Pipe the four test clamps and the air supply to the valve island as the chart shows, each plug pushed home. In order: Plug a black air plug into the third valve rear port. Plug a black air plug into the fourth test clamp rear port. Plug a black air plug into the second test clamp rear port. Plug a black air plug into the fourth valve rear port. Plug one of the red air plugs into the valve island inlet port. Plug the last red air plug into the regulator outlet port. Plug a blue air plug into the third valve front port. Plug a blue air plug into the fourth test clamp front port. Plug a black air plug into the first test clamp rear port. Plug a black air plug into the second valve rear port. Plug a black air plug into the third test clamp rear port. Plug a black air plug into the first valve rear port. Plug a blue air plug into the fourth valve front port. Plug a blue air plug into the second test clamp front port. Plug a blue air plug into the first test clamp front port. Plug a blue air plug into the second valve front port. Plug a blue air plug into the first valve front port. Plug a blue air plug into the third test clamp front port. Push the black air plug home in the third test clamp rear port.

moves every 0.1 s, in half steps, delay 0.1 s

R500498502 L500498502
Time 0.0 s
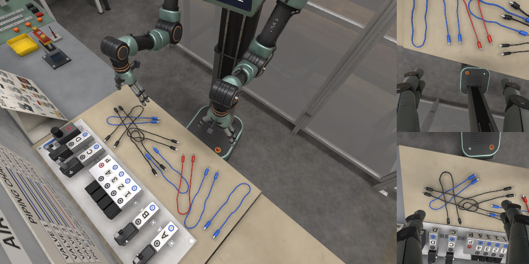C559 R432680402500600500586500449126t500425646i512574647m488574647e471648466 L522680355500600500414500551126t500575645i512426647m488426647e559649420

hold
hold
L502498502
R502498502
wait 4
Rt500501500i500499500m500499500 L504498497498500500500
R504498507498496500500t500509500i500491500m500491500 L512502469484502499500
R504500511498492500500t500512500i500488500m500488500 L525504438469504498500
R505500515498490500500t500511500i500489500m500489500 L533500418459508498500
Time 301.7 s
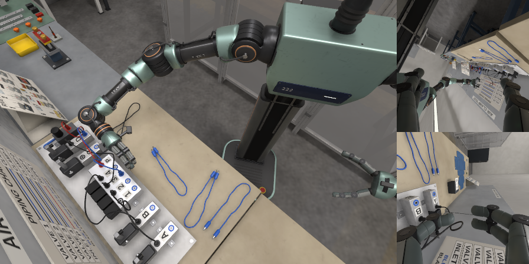C559 R448673315567530432523405481025t500478629i512520631m488520631e467634404 L631678312417535543469536412126t500575645i512426647m488426647e718656357

R484518501551490541500
R486524503549494543500
R490528502548498546500
R492530502544500548500
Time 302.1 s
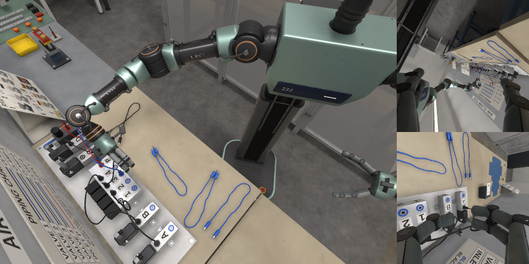C559 R444678315557570456551428453025t500478629i512520631m488520631e465631399 L631678312417535543469536412126t500575645i512426647m488426647e718656357

R494534501541502551500
R496536503536504550500
R500538502530506549500
R500534502525508544500
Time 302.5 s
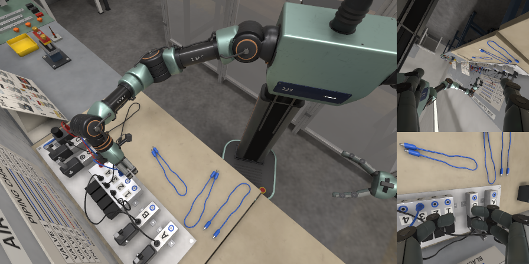C559 R442686316527594480569467436025t500478629i512520631m488520631e467635396 L631678312417535543469536412126t500575645i512426647m488426647e718656357

R503532504518510539500
R502526502512510530500
hold
hold
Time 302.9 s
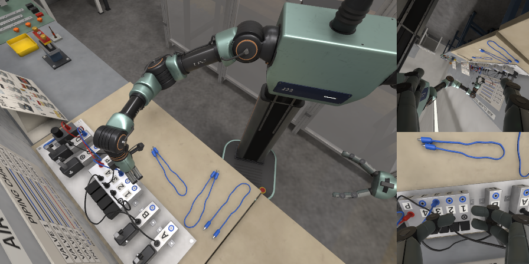C559 R441693316498600493570496429025t500478629i512520631m488520631e470643395 L631678312417535543469536412126t500575645i512426647m488426647e718656357

hold
hold
B499498500
B494490500
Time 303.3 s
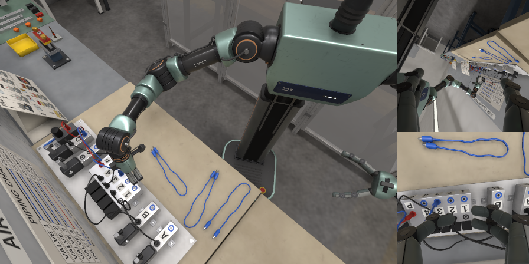C559 R441694316497600493569497428025t500478629i512520631m488520631e470643394 L631678312417535543469536412126t500575645i512426647m488426647e718656357

B487478501
R496500509500500500500 B481466501
B476456501
B471449500
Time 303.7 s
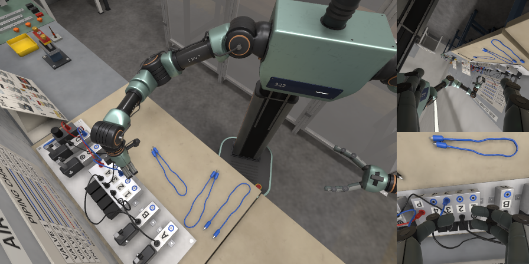C559 R434693323496600494570498428025t500478629i512520631m488520631e463643401 L624679320417534543469536412126t500575645i512426647m488426647e712656363

B469445501
B469445501
B472450501
B475456501
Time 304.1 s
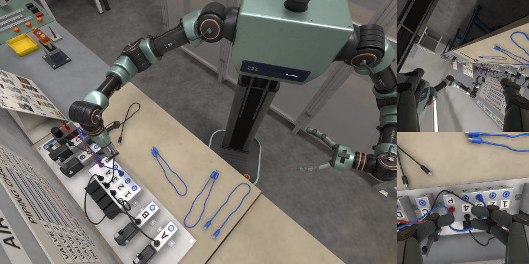C559 R413694342497600494570497428025t500478629i512520631m488520631e445643418 L603678338417535543470536412126t500575645i512426647m488426647e693656381

B480465501
B486475500
B493488500
hold
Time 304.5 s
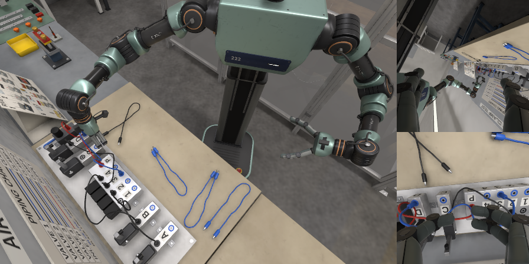C559 R401694352497600493570497429025t500478629i512520631m488520631e432643429 L592678349417535543470536412126t500575645i512426647m488426647e679656393

hold
hold
hold
hold
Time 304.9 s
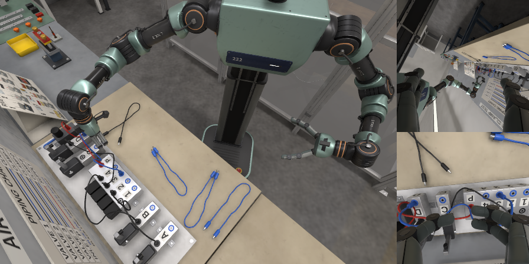C559 R403694351497600494570498429025t500478629i512520631m488520631e431643430 L593679348416534543470537412126t500575645i512426647m488426647e679656394

hold
hold
hold
hold
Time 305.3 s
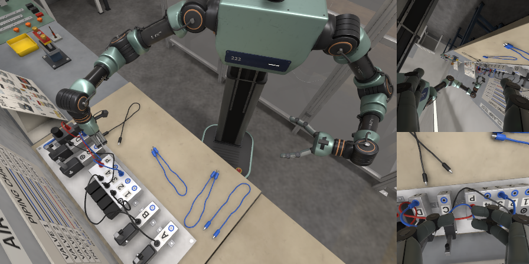C559 R402694352497600494570498429025t500478629i512520631m488520631e431643430 L592678349416535543470536412126t500575645i512426647m488426647e679656394

hold
R494490520504492507500
R485486538507484515500
R477494558512480520500
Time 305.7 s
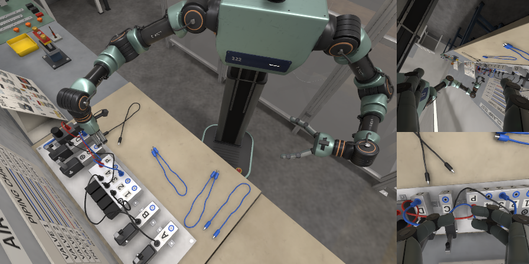C559 R401693354494600495573501431025t500478629i512520631m488520631e430642431 L592678348416535543470536412126t500575645i512426647m488426647e679656394

R473510571514478518500
R471534571512482510500
R469556569510488500500
R472572563505498493500
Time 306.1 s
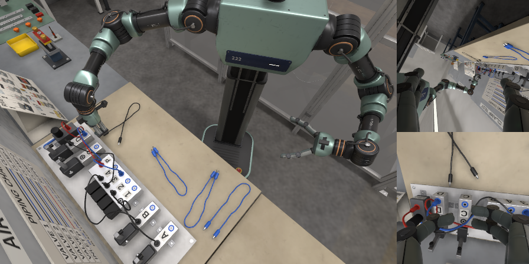C559 R395698368484599502581515443025t500478629i512520631m488520631e425628441 L592678349416535543470536412126t500575645i512426647m488426647e679656394

R474578554496508489500
R477584549489516488500
R480582545487520486500
R487572537486520489500
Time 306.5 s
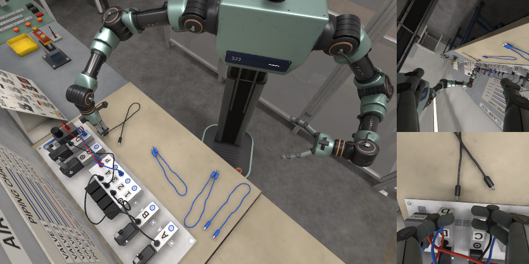C559 R389715378492600500577506437025t500478629i512520631m488520631e426626445 L592678348416535543470536412126t500575645i512426647m488426647e679656394

R491556526486518492500
R495532515
hold
R502498502500500500500
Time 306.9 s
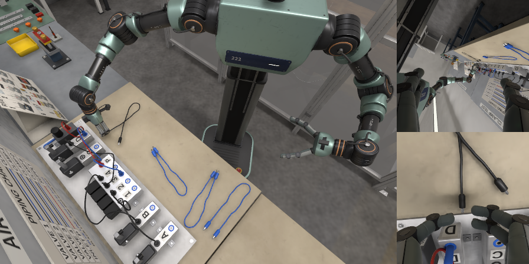C559 R387725383497600493571497429025t500478629i512520631m488520631e429633447 L592678349416535543470536412126t500575645i512426647m488426647e679656394

hold
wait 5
R502496500
hold
R502498502
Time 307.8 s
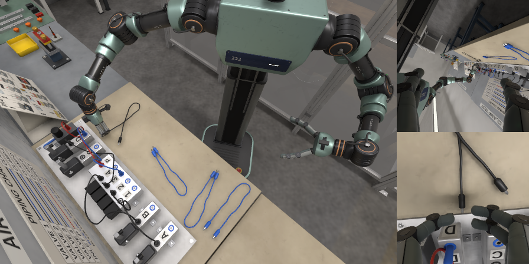C559 R387725383497600493571497429025t500478629i512520631m488520631e429633447 L592678349416535543470536412126t500575645i512426647m488426647e679656394

hold
R505508505
R510526508
R510540510498502500500
R508544509
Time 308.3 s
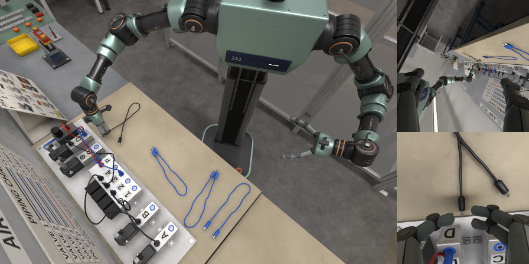C559 R388728383497600493571497429025t500478629i512520631m488520631e430635447 L592678349416535543470536412126t500575645i512426647m488426647e679656394

R505540507
R503532504
R502522502
R502516502
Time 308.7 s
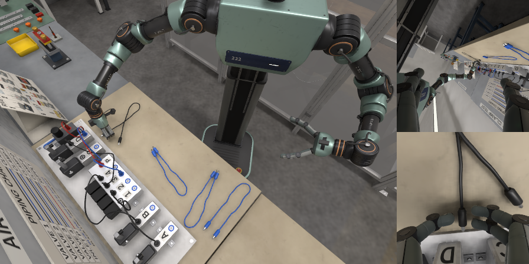C559 R389736384497600493570497429025t500478629i512520631m488520631e434644447 L592678349416535543470536412126t500575645i512426647m488426647e679656394

R502510502
hold
hold
Ri500500501
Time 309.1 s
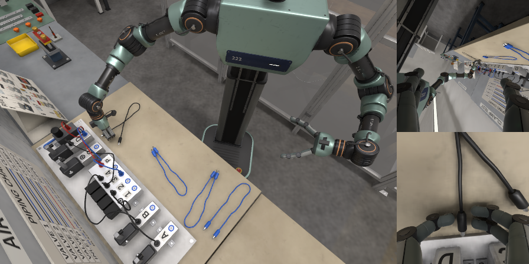C559 R390738384497600493570497429024t500479629i512520630m488520631e435646446 L593678349416534543470536412126t500575645i512426647m488426647e679656394

Rt500504501i500496501m500495500
hold
Ri500496501m500495500
Rt500503501i500496501m500495500
Ri500496501m500495500
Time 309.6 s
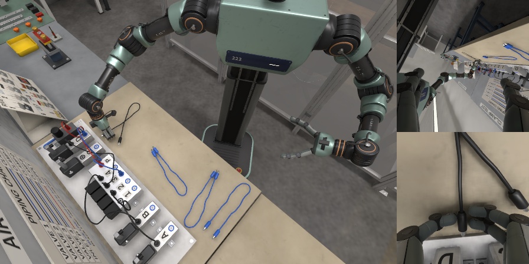C559 R390738384497600493570497429017t500482629i512516630m488516631e435646446 L593678349416534543470536412126t500575645i512426647m488426647e679656394

Rt500503501i500496501m500495500
Rt500498500i500496500m500499499
Ri500495500m500500499
Rt500502499i500498499m500496498
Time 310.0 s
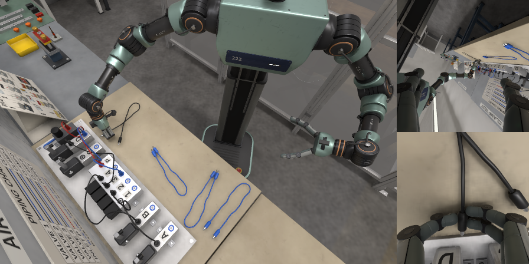C559 R389738384497600493570497429011t500484629i512512630m488512631e435646446 L593678349416534543470536412126t500575645i512426647m488426647e679656394

Rt500510495i500494497m500490495
R499504504t500517490i500490494m500486492
Rt500518489i500488493m500485491
Ri500487493m500484491
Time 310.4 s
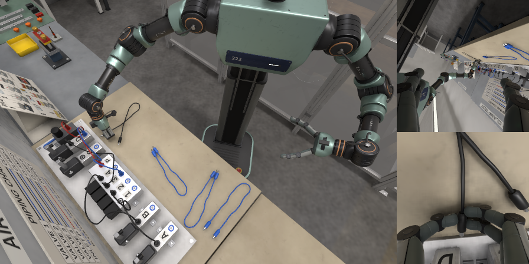C559 R390739384497600493570497429007t500486627i512510629m488511630e435647446 L592678349416535543470536412126t500575645i512426647m488426647e679656394

hold
hold
Ri500486493
hold
R501500504
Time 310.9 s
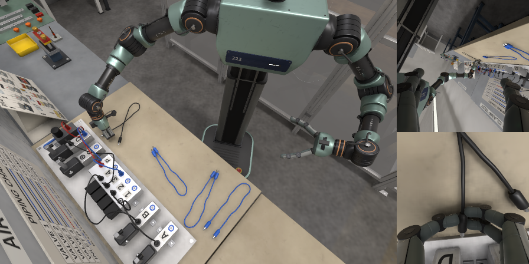C559 R390739384497600493570497429006t500487627i512510629m488511630e435647446 L593678349416535543470536412126t500575645i512426647m488426647e679656394

R504486497498500498500
R510468490493502493500
R521454471483506485500t500515492
R530448457475512476500t500512494i500489494m500487493
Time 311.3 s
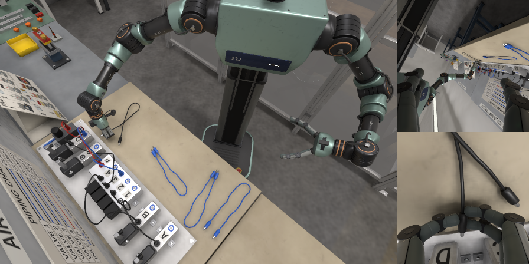C559 R391735382500599489569492428006t500487627i512510630m488511631e434644447 L592678348416535543470536412126t500575645i512426647m488426647e679656394

R534444446467518468500
R533436439462524463500
R526434436462530461500t500514492i500487493m500485491
R519432439462536461500t500516491i500486492m500483490
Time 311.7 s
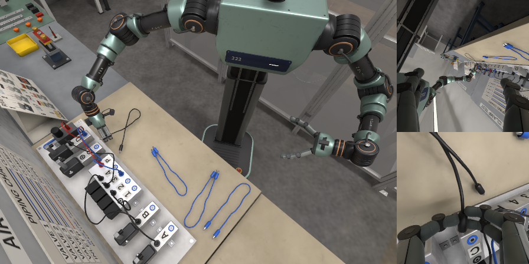C559 R398723370519592465553461425006t500487627i512510630m488511631e429635448 L592678349416535543470536412126t500575645i512426647m488426647e679656394

R507434444462540461500t500517490i500485491
R497440452464542462500
R488448460466546462500
R481454465468548461500
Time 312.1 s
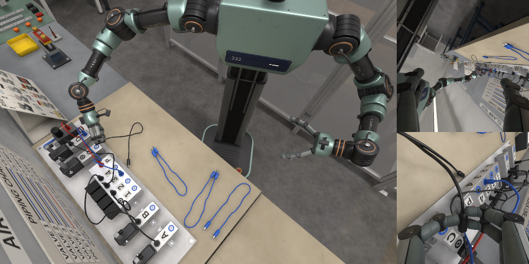C559 R399710357527572436515431429006t500488627i512510630m488511631e427629448 L592678349416535543470536412126t500575645i512426647m488426647e679656394

R476464472470548463500
R475470476470548463500t500515491i500486492m500484490
R472480483470548463500t500516490i500485491m500482489
R471484487470548461500
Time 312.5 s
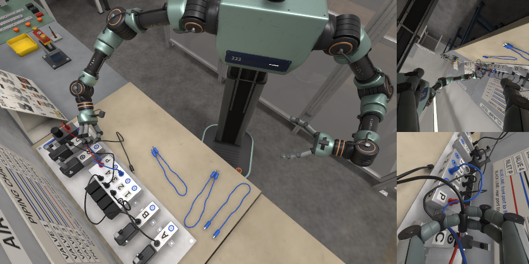C559 R393702351518550415473420447006t500488627i512510630m488511631e428630450 L592678349416535543470536412126t500575645i512426647m488426647e679656394

R473490489470546461500
R474496491470546461500t500515491m500483490
R474502493470544461500
R474504493470544461500t500516490m500482489
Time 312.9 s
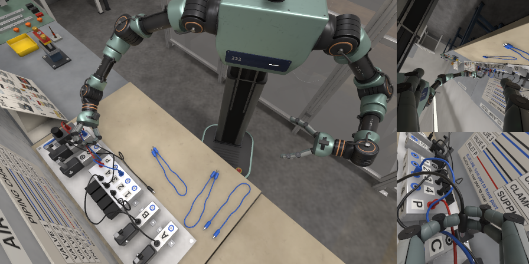C559 R387701348498528404437425479006t500488627i512510630m488511631e432638452 L592678349416535543470536412126t500575645i512426647m488426647e679656394

R474510493469544457500t500515491i500486492m500484490
R475514495471542457500t500515492
R476518494471540457500t500513493i500487493m500485491
R476522494471540457500t500512494i500489494m500487492
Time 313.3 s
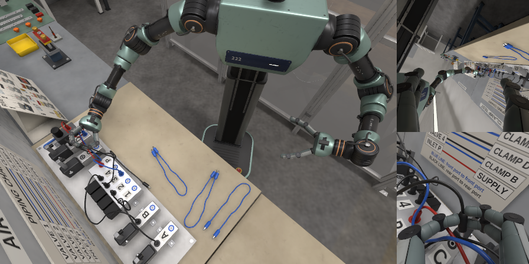C559 R380703346475512404416448515006t500488627i512510630m488511631e439650452 L592678349416535543470536412126t500575645i512426647m488426647e679656394

R478526494473538458500i500488493m500486492
R480526494476532462500t500514492i500486492m500484491
R483524495479528465500t500512494i500489494m500487492
R485524495484524471500
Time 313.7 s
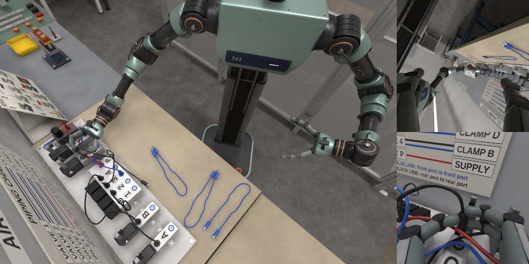C559 R375708345454506412413480544006t500487628i512510630m488511632e446660447 L592678349416535543470536412126t500575645i512426647m488426647e679656394

R491516498490516482500
hold
Rt500514492i500487492m500485491
Rt500516491i500486492m500484490
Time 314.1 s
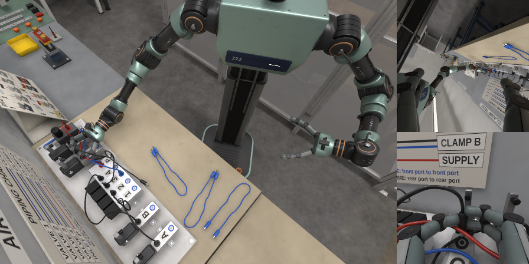C559 R374711344446507416416492553006t500487628i512510631m488511632e448663444 L593678349416535543470536412126t500575645i512426647m488426647e679656394

Rt500517489i500484490m500482488
hold
R498488502
R498476502m500482489
R498468498
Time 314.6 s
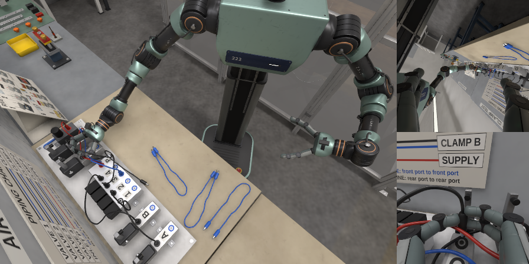C559 R374710344446507416416492553006t500487627i512510631m488511632e448663444 L592678348416535543470536412126t500575645i512426647m488426647e679656394

R496470493t500514492i500487492m500484490
R496480493t500512494i500489494m500487492
hold
hold
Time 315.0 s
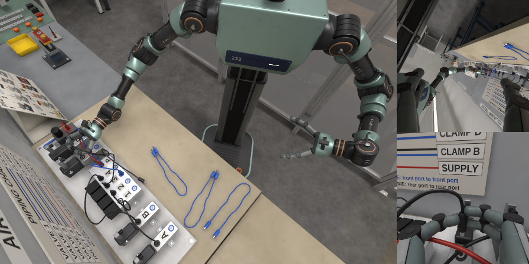C559 R373705343446507416416492553006t500487628i512510631m488511632e446660446 L592678349416535543470536412126t500575645i512426647m488426647e679656394

hold
hold
R506506509496500503500
R511514516493500505500
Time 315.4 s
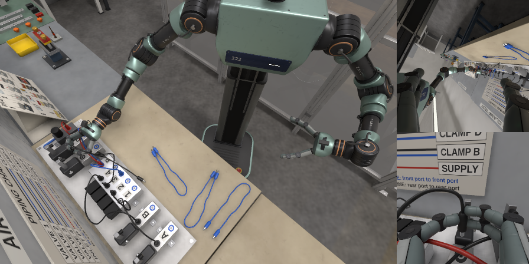C559 R373705343446507416416492553006t500487628i512510631m488511632e446660446 L592678349416535543470536412126t500575645i512426647m488426647e679656394

R514518518493500507500
R514518518493500507500
R508518511
R503518506
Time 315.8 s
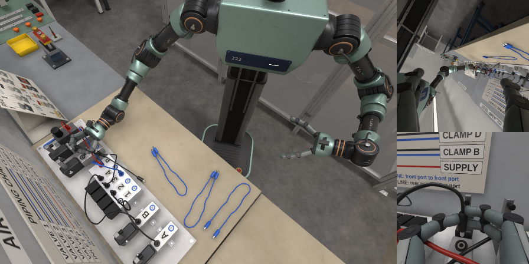C559 R375709346446500416416491554006t500487628i512510631m488511632e449663445 L592678349416535543470536412126t500575645i512426647m488426647e679656394

R500516502m500486492
R500516502
R500512502t500513492i500488492
Rt500515491i500486491m500484490
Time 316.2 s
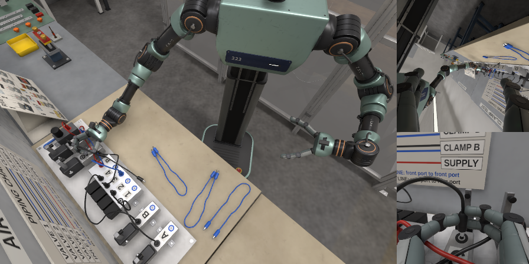C559 R375712346446500416416491554006t500487628i512510631m488511632e451666442 L592678349416535543470536412126t500575645i512426647m488426647e679656394

Rt500516490i500485490m500483489
Rt500517489i500484490m500482488
hold
R500498498
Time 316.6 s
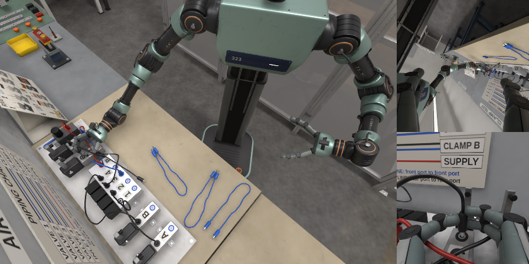C559 R375713346446500416416491554006t500488628i512510631m488511632e451666442 L592678349416535543470536412126t500575645i512426647m488426647e679656394

R497500496
R495500495
R495500495
R497504496
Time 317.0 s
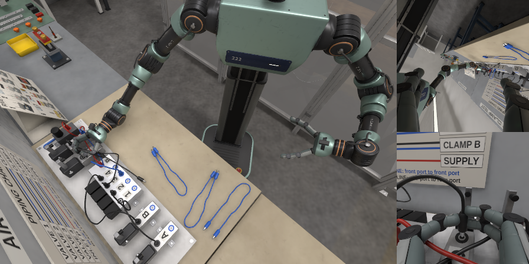C559 R374713345446500416416491554006t500488627i512510631m488511632e451666440 L592678349416535543470536412126t500575645i512426647m488426647e679656394

R500508500
R500510502
R502510502
R502512502
